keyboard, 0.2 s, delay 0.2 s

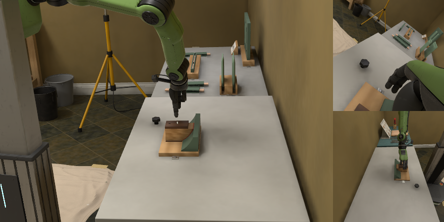R 4 651 1647, 0 100 1, 5 -1 100, 66, tips 15 6 124, 24 87 126, 7 87 125, -10 40 66. Base. Camera 771, -2 37 93, 100 5 0

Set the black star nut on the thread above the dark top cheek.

> d1 f2 w4 B 43 1 3.2
